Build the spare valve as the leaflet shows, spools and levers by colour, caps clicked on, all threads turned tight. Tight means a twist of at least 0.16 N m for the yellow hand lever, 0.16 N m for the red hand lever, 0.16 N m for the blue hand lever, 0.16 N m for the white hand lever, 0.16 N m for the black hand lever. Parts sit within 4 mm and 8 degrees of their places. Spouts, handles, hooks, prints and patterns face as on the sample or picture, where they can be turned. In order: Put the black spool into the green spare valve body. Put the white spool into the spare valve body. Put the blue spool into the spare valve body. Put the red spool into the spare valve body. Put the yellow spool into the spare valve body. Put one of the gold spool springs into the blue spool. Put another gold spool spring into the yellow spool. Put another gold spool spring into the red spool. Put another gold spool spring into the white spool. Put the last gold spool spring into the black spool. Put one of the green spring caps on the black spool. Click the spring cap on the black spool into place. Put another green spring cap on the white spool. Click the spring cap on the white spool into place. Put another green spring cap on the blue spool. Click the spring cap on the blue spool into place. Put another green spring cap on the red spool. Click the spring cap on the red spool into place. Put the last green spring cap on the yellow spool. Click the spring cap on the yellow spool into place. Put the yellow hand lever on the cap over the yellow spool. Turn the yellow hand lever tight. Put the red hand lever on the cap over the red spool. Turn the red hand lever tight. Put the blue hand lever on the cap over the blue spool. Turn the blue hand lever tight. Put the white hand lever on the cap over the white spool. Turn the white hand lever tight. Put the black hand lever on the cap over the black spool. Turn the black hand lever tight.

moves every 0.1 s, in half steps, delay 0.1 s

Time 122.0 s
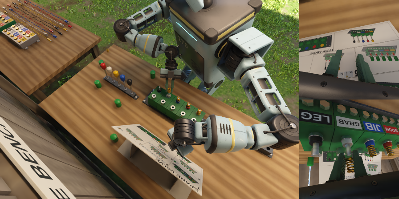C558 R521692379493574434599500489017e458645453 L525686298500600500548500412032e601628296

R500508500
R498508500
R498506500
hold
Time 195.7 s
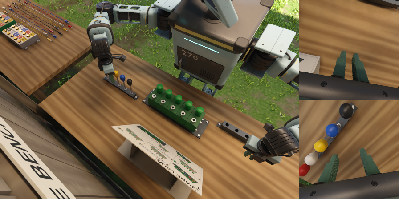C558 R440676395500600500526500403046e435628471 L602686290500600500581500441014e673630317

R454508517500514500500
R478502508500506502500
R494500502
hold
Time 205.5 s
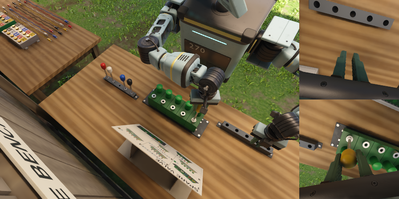C558 R551669339500600499401500517030e495626391 L613686303500600500580500441014e684631330

R496504496502612500500
R496504496502612500500
R496504496504614500500e502500500
R496504496504612500500
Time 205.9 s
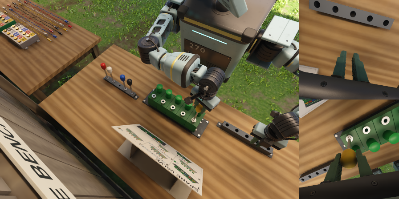C558 R551669339501600499446501584030e495626391 L613686303500600500580500441014e684630330

R496504496504610502500
R494504496504610502500
R494504496504612502500e502498498
R494504496504612500500
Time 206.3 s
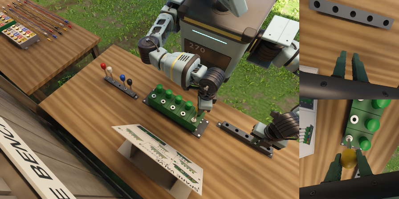C558 R551669338500600498525501597030e495626391 L613686303500600500580500441014e684630330

R494504496504612500500
R494504498504610498500e500500500
R494504498504610498500
R494504498504610498500
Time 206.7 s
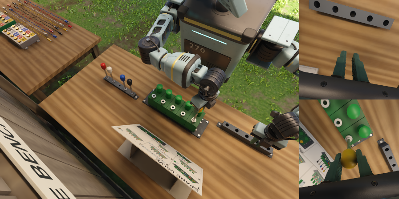C558 R551669338500600499592501538030e496625391 L613686303500600500580500441014e684630330

R494504498502612498500e496502500
R494504498502612498500
R494504500502612498500
R494504500502610500500
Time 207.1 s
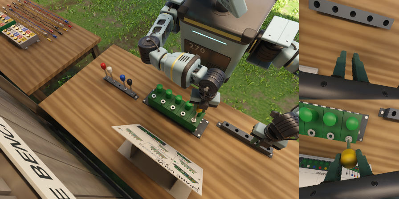C558 R551669338500600500594500467030e496625391 L613686303500600500580500441014e684631330

R494504500502612500500e496498502
R494504500502612500500
R496504500502612500500
R496504502502612500500
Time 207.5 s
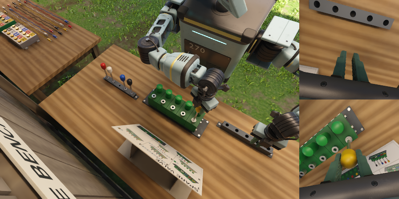C558 R551669338501600499541499409030e495626391 L613686303500600500580500441014e684630330

R496504502504612500500e498498502
R496504502504604500500
R496504502504566502500
R496504500504524500500
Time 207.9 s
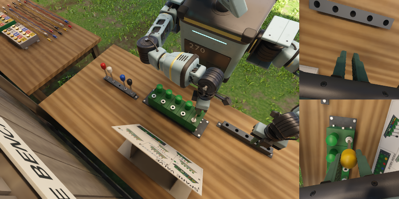C558 R551669339501600498457499410030e494626391 L613686303500600500580500441014e684630330

hold
hold
R496504500502452500512
R496504500502404500500
